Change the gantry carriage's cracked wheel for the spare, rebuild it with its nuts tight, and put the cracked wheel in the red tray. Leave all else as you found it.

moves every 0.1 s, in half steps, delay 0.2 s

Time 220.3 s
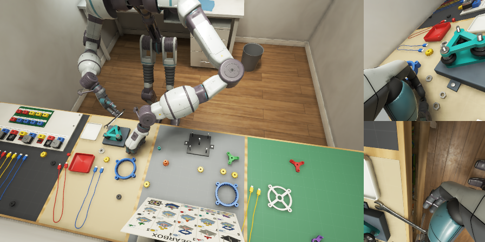C558 R385742424579506439495600503084t521506653i530610654m506610655e322714569 L429742359501600499565500576005t524461633i527427635m509445582e551663419

L500494500
L500484500
L500470500
L500458500
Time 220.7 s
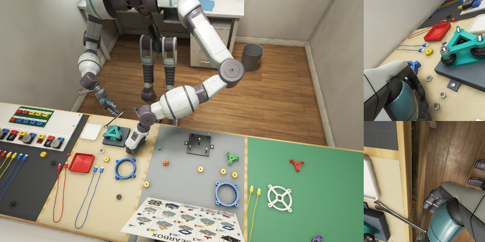C558 R385742424579506439495600503084t521506653i530610654m506610655e322714569 L429742359501600499565500576004t524461633i527427635m509445579e551663419

L499436498
L497420500e508460488
L487418503500498500500e500462484
L474432509500494500500e486474483
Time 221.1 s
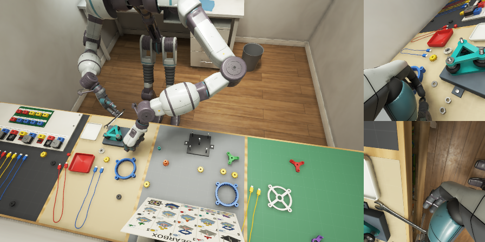C558 R385742424579506439495600503084t521506653i530610654m506610655e322714569 L429731359501600499565500576004t524461633i527427635m509445579e553660419

L452454513502490499500
L432476521502486499500
L412494528502482499500
L399498531500478500500e407530462
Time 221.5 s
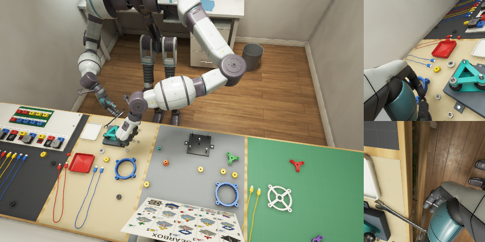C558 R385741424579506439495600503084t521506653i530610654m506610655e322714569 L424718361501600499562500579004t524461633i527427635m509445579e550654415

L391500534500476500500e393530460
L392502536499476498500e390530466
L407500532499478498500e397526475
L425500525499482498500e416518483
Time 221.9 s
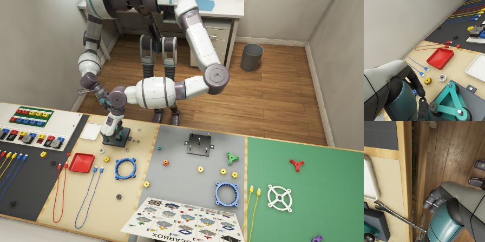C558 R385742424579506439495600503084t521506653i530610654m506610655e322714569 L404718367500600500549499587004t524461633i527427635m509445579e532660408

L449506516500488500500
L466510512498494501500
L484508505
hold
